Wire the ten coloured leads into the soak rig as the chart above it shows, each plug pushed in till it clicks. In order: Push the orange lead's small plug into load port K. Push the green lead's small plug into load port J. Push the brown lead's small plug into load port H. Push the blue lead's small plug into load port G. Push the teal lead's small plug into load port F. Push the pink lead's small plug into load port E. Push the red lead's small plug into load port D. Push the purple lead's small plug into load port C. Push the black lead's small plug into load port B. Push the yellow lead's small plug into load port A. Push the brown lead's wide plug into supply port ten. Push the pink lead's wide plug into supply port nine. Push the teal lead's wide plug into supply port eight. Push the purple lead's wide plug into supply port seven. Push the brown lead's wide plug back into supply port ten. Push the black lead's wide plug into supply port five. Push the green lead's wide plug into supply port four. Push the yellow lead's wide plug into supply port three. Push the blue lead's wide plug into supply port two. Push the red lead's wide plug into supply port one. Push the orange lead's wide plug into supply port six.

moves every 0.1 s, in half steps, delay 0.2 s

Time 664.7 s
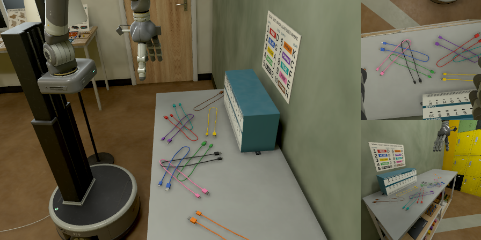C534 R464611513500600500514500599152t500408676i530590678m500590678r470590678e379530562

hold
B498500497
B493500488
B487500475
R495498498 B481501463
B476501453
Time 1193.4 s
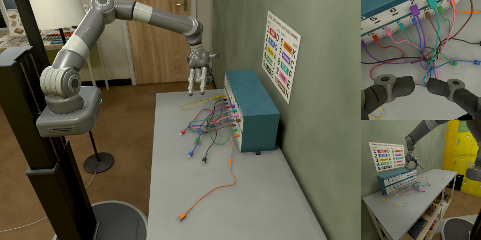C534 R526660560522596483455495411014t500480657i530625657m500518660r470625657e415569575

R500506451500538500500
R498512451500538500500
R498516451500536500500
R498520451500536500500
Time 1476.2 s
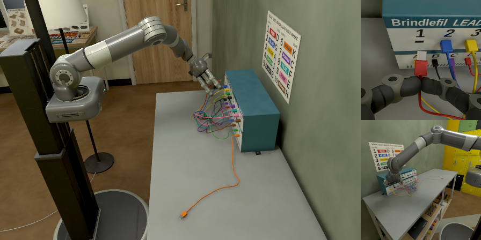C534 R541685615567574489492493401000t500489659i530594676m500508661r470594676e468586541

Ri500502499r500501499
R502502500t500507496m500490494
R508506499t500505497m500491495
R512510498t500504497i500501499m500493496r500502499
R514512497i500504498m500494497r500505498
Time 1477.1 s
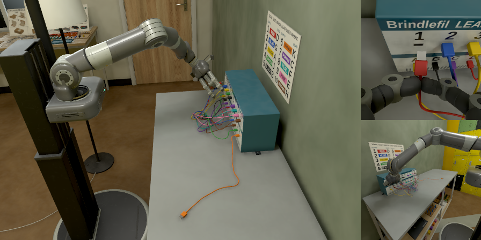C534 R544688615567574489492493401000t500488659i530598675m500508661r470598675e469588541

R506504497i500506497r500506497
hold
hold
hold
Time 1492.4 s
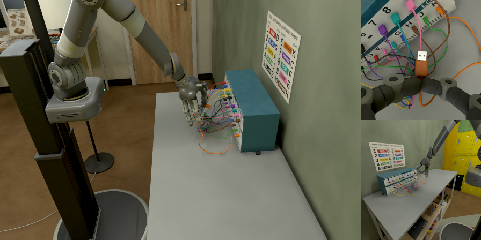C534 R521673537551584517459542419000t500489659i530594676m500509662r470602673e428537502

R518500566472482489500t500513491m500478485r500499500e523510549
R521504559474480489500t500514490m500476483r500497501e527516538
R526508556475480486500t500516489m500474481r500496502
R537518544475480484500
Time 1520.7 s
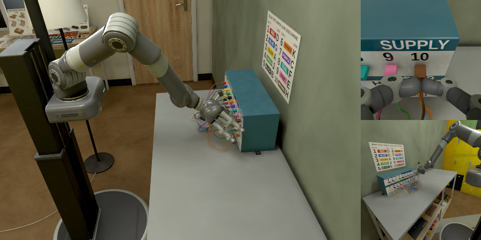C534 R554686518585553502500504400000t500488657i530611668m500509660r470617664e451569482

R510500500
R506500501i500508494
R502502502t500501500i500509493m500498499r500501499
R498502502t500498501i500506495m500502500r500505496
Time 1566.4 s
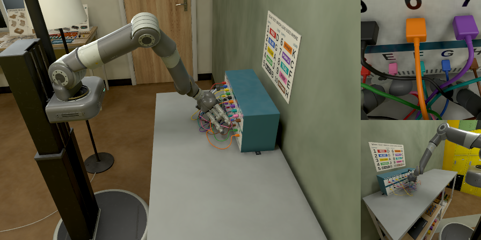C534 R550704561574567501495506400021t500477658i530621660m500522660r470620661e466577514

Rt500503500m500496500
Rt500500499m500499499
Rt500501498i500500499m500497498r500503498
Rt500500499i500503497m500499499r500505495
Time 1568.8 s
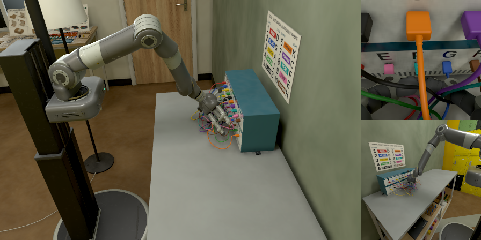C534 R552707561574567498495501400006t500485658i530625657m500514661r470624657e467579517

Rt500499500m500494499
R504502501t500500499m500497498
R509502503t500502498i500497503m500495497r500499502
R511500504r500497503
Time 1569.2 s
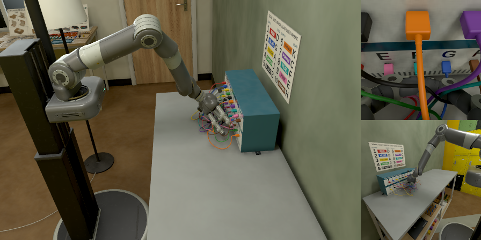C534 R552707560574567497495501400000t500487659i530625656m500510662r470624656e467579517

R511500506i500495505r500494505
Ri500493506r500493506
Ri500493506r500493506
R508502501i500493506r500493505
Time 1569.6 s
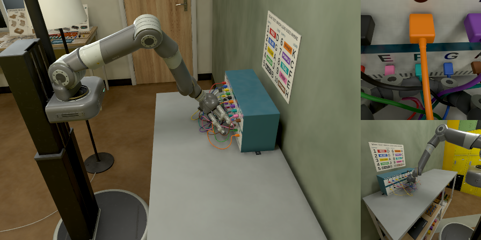C534 R553707561574567497495501400000t500488657i530624658m500509660r470621660e467579518

R508502501502498500500i500492506r500494504
Rr500496503
Ri500494505r500497502
Ri500493505
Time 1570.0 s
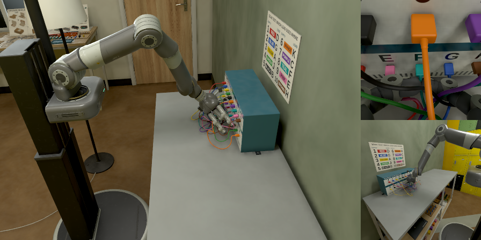C534 R553707561574567497496501400000t500488657i530619662m500509660r470613666e467580518

hold
Ri500496503
Ri500495504
hold
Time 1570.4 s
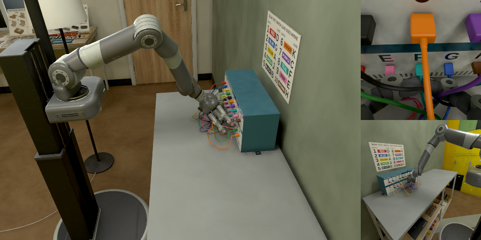C534 R553707561574567497496501400000t500488657i530616664m500509660r470611667e467580518

Ri500496503
R504502501i500498501
R502500500
R500500500i500497502
R498500500i500495504
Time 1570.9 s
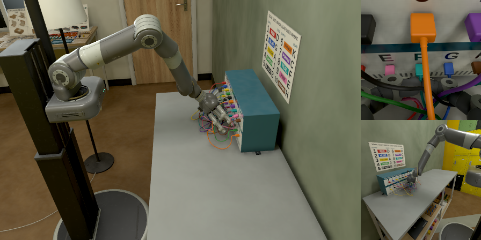C534 R553707561574567497496501400000t500488657i530616664m500509660r470611667e467580518

R498502500i500494504
R496502501i500496503
hold
R498502502i500496502
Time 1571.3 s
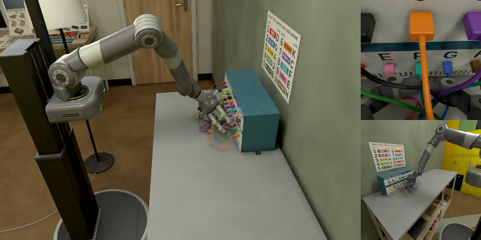C534 R552707561574567497496501400000t500488658i530614665m500510661r470611667e467579518

Ri500497502
Ri500496502
R500502502i500496503
R502502502
R507502503
R509502503
R513502502e502508489
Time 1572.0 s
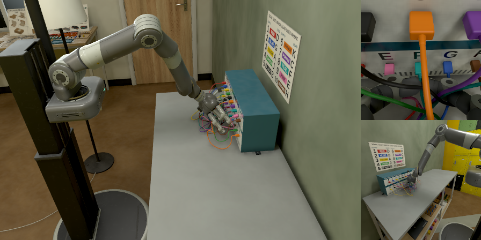C534 R552707561574567497496501400000t500488658i530614665m500510661r470611667e467579518

R514502501
R516502499
R516502499
R516502499
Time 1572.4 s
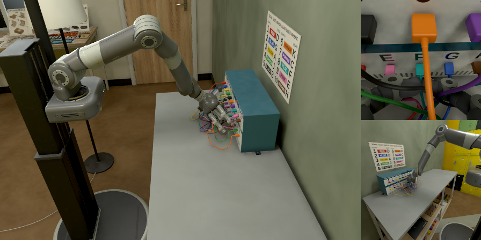C534 R553707561574567497496501400000t500488657i530614665m500509660r470611667e467580518

hold
hold
R510502500
R504502499
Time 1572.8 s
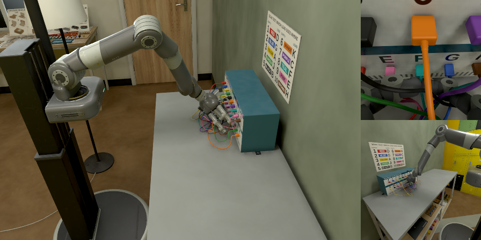C534 R553707561574567497495501400000t500489656i530615665m500509660r470611667e467580518

R500502500t500499501i500499500m500498499r500503498
R496502501t500497501i500506495m500502500r500509493
R496500501t500495501i500510492m500505500r500512491
R494498501i500509493r500510492
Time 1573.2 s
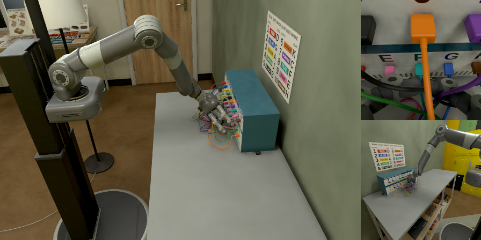C534 R553707561574567497495501400000t500488657i530615665m500510660r470612666e467580518

R494494499t500496501i500506495m500504500r500506495
R492488499t500497501i500503497m500502500
R490486500t500499500i500501499
R490484502i500499500
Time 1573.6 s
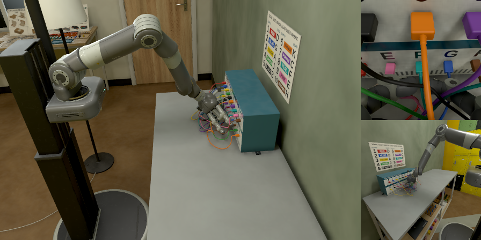C534 R551706561574567498496502400008t500484658i530625656m500515660r470624658e467579517

R491488506i500499501m500499500
R492492510
R495494515
R497496515
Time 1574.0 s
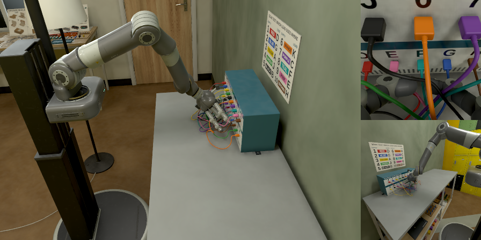C534 R549703562574567499496502400008t500483658i530625657m500515660r470624657e466576517

R500498510
hold
hold
hold
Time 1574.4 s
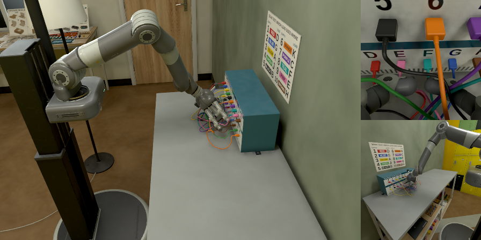C534 R549703565574567498496502400008t500483658i530625657m500515660r470624657e465575519

R499500506
R498500513
R499500514
R499500514
R499500514m500499499
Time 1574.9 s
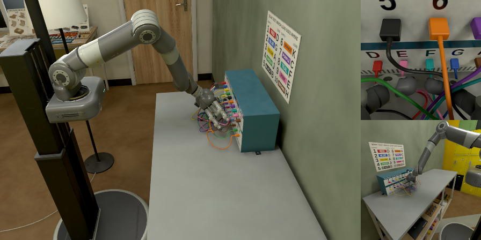C534 R548703566574567499496502400008t500483658i530625657m500515660r470624657e465575520

R498500513
R499500508
hold
hold
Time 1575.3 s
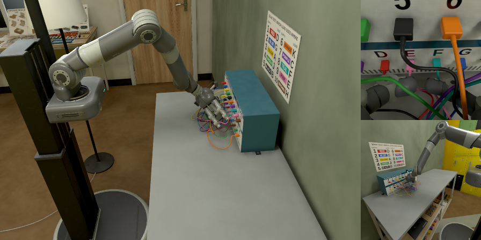C534 R548703569574567498496502400009t500483658i530625657m500515660r470624657e466576522

R501500506502500500500
R500500510504500501500
R502502512505500503500
R504502511507500503500
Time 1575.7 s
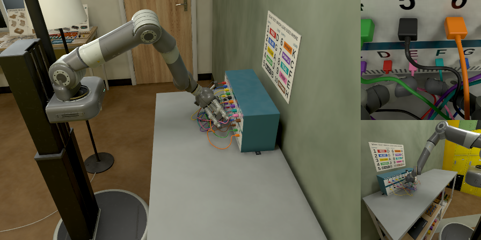C534 R548703570574567499496503400009t500483658i530625657m500515660r470624657e466576522

R504504509507500503500m500498500
R503504506505500503500
R503504506505500503500
R503504504506500501500
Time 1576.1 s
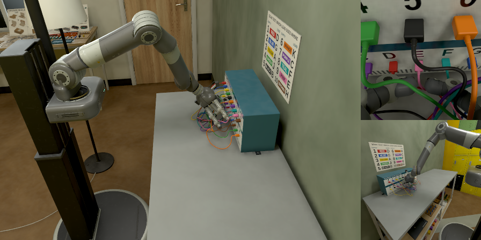C534 R549703572572569502496507400009t500483658i530625657m500515660r470624657e466576521

hold
hold
hold
R506506501
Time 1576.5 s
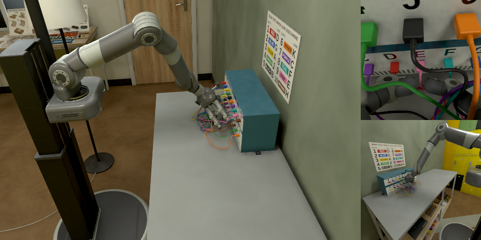C534 R549704572572569505496511401008t500483658i530625657m500514660r470625657e466577519

R510512500
R510514500m500499499
R508512501
R504508501
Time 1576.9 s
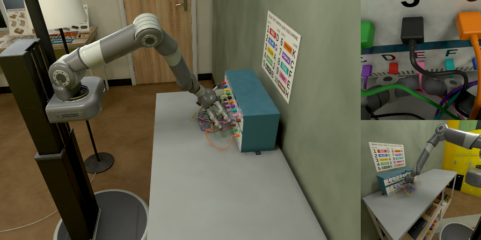C534 R551706572572569505496511401008t500483658i530625657m500514660r470625657e467579520

hold
hold
hold
R502502500495502497500e503506508
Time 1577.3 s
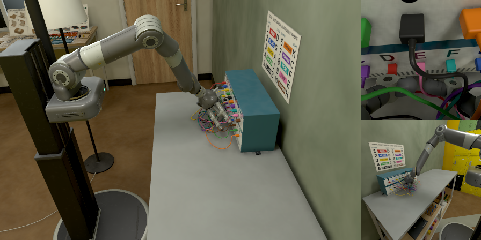C534 R551707573572569504496510401008t500483658i530625657m500514659r470625657e468580520

R504502499491504494500t500504500m500496500e505510517
R504500501493504495500t500505500m500496501
hold
Rt500504500m500495500
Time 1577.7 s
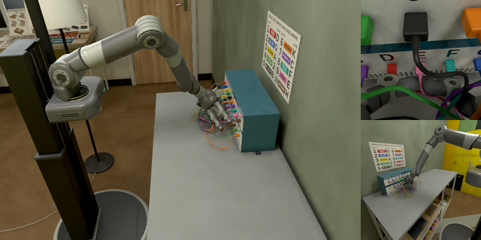C534 R552707573574568501495507400005t500484658i530625657m500513660r470625657e468581522

Rt500504500m500494500
R506502499498500498500t500504500
R508502499t500504500m500499500
R512500498t500501499i500499501m500497498
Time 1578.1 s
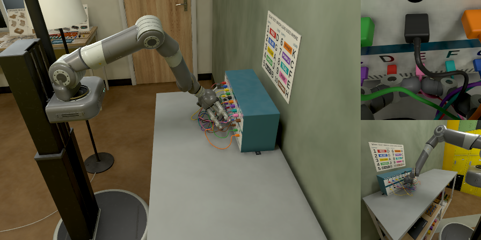C534 R552707573574568500494506400000t500488658i530625657m500509661r470625657e468581523

R514500497500500500500t500502498i500495504m500495497r500495504
R514500497i500493506r500494505
R516500497i500493506r500494505
Ri500492506r500495504
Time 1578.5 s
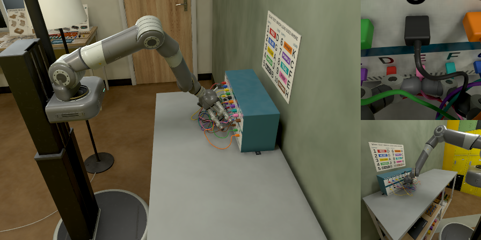C534 R553707572574567500495506400000t500488658i530622659m500509660r470622658e468582523

Rr500494505
hold
Ri500496503r500494504
hold
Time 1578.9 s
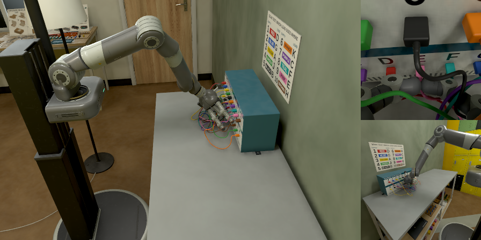C534 R553707572574567500494506400000t500488657i530614665m500509660r470617663e469582523

Rr500496503
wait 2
R516498497
hold
R515496495
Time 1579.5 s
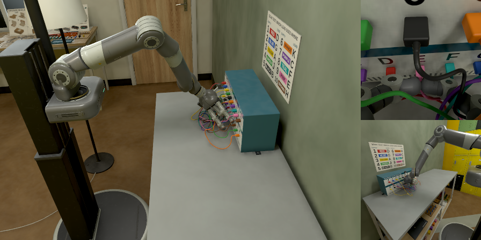C534 R553707572574567500494506400000t500488657i530612667m500509660r470612667e469582523

hold
hold
hold
R510498498
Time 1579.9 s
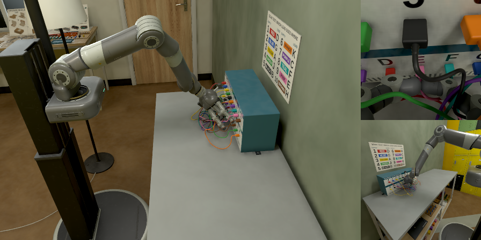C534 R553707572574567500494506400000t500488657i530611668m500509660r470612667e468581523

R504500499t500502500
R498500500t500501500i500503498m500498499r500503498
R494500499t500497500i500509493m500502499r500509493
R492500499t500496500i500513490m500506500r500512490
R492498499t500496500i500512490m500506500r500511491
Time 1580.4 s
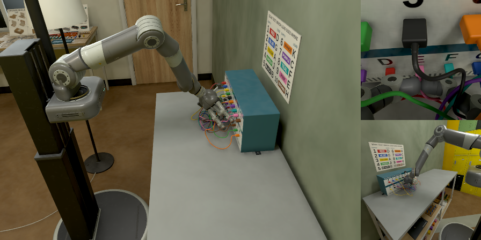C534 R553707572574567500494506400000t500488658i530612667m500509660r470612667e468581523

R492492499i500508493m500505500r500507494
R492488499i500504496m500504500r500502498
R489486498i500505495r500499501
R489486496t500496500m500505500
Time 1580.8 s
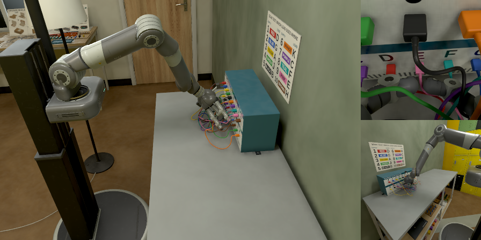C534 R551706572574567500494506400006t500484658i530624658m500514660r470626656e468580522

R493488493
R494492489t500495500m500506500
R496494489500498500500t500495500m500507500
R496496489t500495500m500506500
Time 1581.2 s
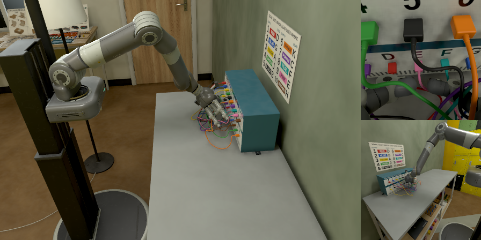C534 R549703571574567500494506400014t500482658i530626656m500519660r470625657e467577522

R498498488t500493500i500502497m500508500
R500498490i500502497m500503500r500501499
R498496490t500492501i500503496m500504500
R496496491t500495500i500505493m500501500r500502498
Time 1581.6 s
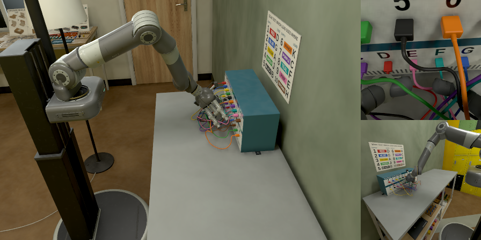C534 R548702569574567501495506400027t500476657i530626656m500526660r470624658e466576519

R496496491502498500500t500492501i500507492m500505500r500503497
R499494492t500496500i500507491m500502500
R497492492t500492504i500508490m500508505r500503497
R495492495t500497501i500509489m500502500r500503497
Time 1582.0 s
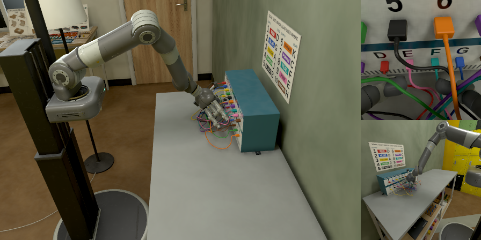C534 R548702567574567502496507400038t500469658i530623658m500530660r470623658e465575518

R495494495t500494506i500510488m500509510r500503497
R495496495i500509488m500505506
R497496496t500490514i500509488m500508512
R498496498t500495506i500508489m500502502r500501500
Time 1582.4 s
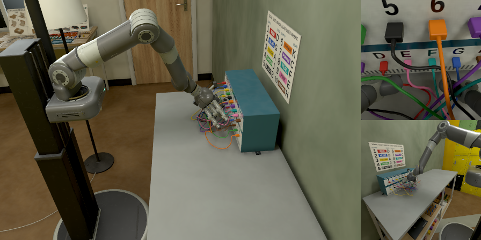C534 R547700566574567502496507400050t500463660i530627654m500536664r470624657e465574516

R498498498t500492509i500507490m500509507r500499501
R500498498t500486505i500506490m500515505r500498502
Rt500483504i500506491m500516505
Rt500488501i500505491
